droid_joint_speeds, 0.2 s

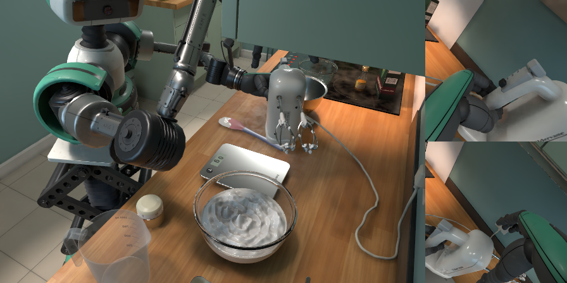R joints 109 49 -49 102 64 -107 44, 518 -240 362, 20 -3 -98, 97 -10 20, 96, tips 15 -13 123, 21 106 124, 4 107 125, -13 107 122, -28 104 102. L joints 82 20 -75 108 5 -57 152, 555 -165 219, 36 -92 -17, -93 -36 -3, 0, tips 14 -40 121, 22 -52 122, 6 -47 120, -10 -44 55, -22 -42 51. Torso joints 229. Base. Camera 346 -879 632, 3 80 -61, 100 -4 0

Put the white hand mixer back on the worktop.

[0.17, -0.37, -0.17, -0.35, -0.19, -0.05, 0.05, 0.00, 0.000, 0.000, 0.000, 0.000, 0.000, 0.000, 0.000, 0.000, 0.000, 0.000, 0.000, 0.000, 0.000, 0.000, 0.000, -0.45, -0.15, 0.29, -0.11, -0.21, 0.16, 0.02, 1.00, 0.000, 0.000, 0.000, 0.000, 0.000, 0.000, 0.000, 0.000, 0.000, 0.000, 0.000, 0.000, 0.000, 0.000, 0.000, -0.004, 0.000, 0.000, 0.00]
